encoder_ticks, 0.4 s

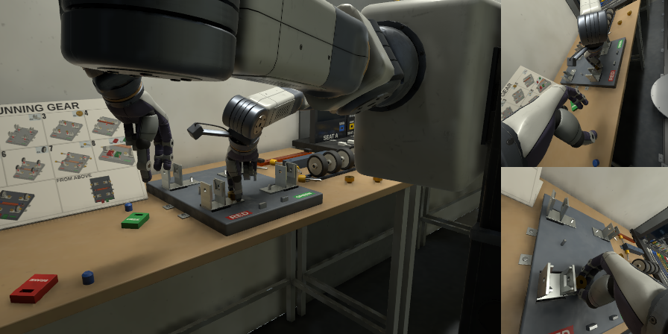R joints 80 -5 -97 97 56 -114 138, 439 80 870, 0 -1 -100, 77 -63 0, 14, tips 12 32 124, 23 65 125, 6 57 123, -10 43 56, -22 42 51. L joints 58 105 -56 127 119 -56 -36, 362 346 1001, 0 0 -100, -58 81 0, 54, tips 15 -12 124, 24 -82 126, 6 -81 126, -10 -41 66, -21 -39 59. Torso joints 657. Base. Camera -186 694 1164, 66 -71 -25, -73 -68 -2
2961,1994,939,3151,2687,752,3619,14,12,32,124,23,65,125,6,57,123,-10,43,56,-22,42,51,2708,3241,1414,3498,3405,1408,1634,54,15,-12,124,24,-82,126,6,-81,126,-10,-41,66,-21,-39,59,657,0,0,2048

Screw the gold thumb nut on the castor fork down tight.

2968,1973,940,3104,2727,740,3682,0,29,65,108,20,43,116,5,53,122,-10,43,56,-22,42,50,2708,3238,1415,3493,3405,1405,1633,54,15,-12,125,24,-82,126,6,-81,126,-10,-41,65,-21,-39,59,656,0,0,2048
